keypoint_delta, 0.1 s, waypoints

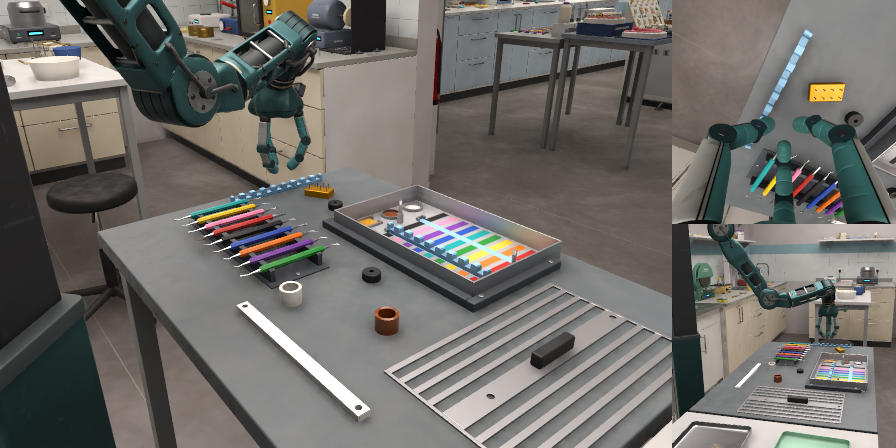R -112 331 1010, 0 100 0, 58 -1 -82, 26, tips 0 -21 153, 18 10 153, -19 11 152. Base. Camera 402, -1 42 91, 100 2 0

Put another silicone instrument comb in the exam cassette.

R486518512501500497498501505t500501500i500499499m500500501 B500500500
